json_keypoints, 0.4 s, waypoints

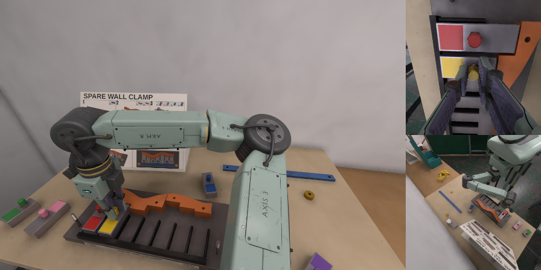R 425 337 70, -2 0 -100, 99 16 -2, 15. Base. Camera 241 28 480, 80 27 -54, 32 -95 0
{"arm": {"points": [427.9, 337.2, 189.8, 407.9, 334.5, 70.3, 442.3, 340.1, 69.5]}, "base": [0.0, 0.0, 0.000]}

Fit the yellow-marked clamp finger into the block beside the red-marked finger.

{"arm": {"points": [427.9, 337.2, 189.8, 402.9, 333.7, 70.4, 447.3, 340.9, 69.4]}}
